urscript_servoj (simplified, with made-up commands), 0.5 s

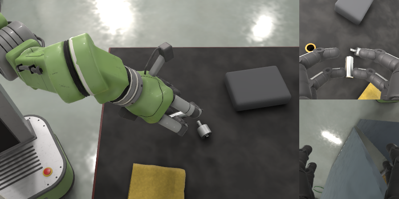R joints 46 79 33 5 112 157 -24, 498 -629 162, 0 0 -100, 0 100 0, 126, tips 18 -74 147, 18 74 147, -18 74 147, -18 -74 147. L joints 16 40 32 56 12 -131 -155, 636 499 71, 13 63 -77, 97 8 23, 29, tips 18 22 131, 18 -23 131, -18 -13 128, -18 14 128. Torso joints 784. Camera 884 293 590, -48 27 -84, 52 86 -2
right: servoj([0.8044, 1.3744, 0.5724, 0.0804, 1.9555, 2.7447, -0.4210])
right: rq_move(0)
right: set_thumb([0.018, -0.074, 0.147])
right: set_index([0.018, 0.074, 0.147])
right: set_middle([-0.018, 0.074, 0.147])
right: set_ring([-0.018, -0.074, 0.147])
left: servoj([0.2735, 0.6927, 0.5629, 0.9855, 0.2113, -2.2948, -2.7007])
left: rq_move(197)
left: set_thumb([0.018, 0.022, 0.131])
left: set_index([0.018, -0.023, 0.131])
left: set_middle([-0.018, -0.013, 0.128])
left: set_ring([-0.018, 0.014, 0.128])
set_torso([0.784])

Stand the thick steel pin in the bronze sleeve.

right: servoj([0.8039, 1.3746, 0.5699, 0.0830, 1.9560, 2.7435, -0.4198])
left: servoj([0.5901, 0.5448, 0.8476, 0.9656, 1.0860, -2.5579, -2.3227])
left: rq_move(195)
left: set_middle([-0.018, -0.004, 0.122])
left: set_ring([-0.018, 0.004, 0.122])
